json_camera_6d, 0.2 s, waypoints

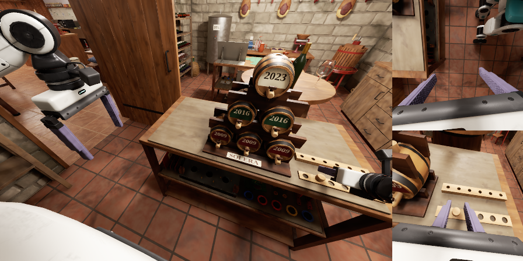R 525 161 517, 25 8 97, 94 23 -26, 38. L -280 22 403, 0 74 67, -17 66 -73, 128. Base. Head 20 42. Camera 554, 0 -74 -67
{"right": {"position": [0.525, 0.161, 0.517], "rotation": [0.246, -0.969, 0.019, 0.937, 0.233, -0.261], "gripper": 0.038}, "left": {"position": [-0.280, 0.022, 0.403], "rotation": [0.985, 0.116, -0.130, -0.174, 0.663, -0.728], "gripper": 0.128}, "base": [0.000, 0.000, 0.000], "head": [0.349, 0.734]}

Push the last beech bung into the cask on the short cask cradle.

{"right": {"position": [0.525, 0.170, 0.525], "rotation": [0.246, -0.969, 0.019, 0.937, 0.233, -0.261], "gripper": 0.038}, "left": {"position": [-0.280, 0.022, 0.403], "rotation": [0.985, 0.115, -0.130, -0.174, 0.663, -0.728], "gripper": 0.128}, "base": [0.000, 0.000, 0.000], "head": [0.349, 0.734]}
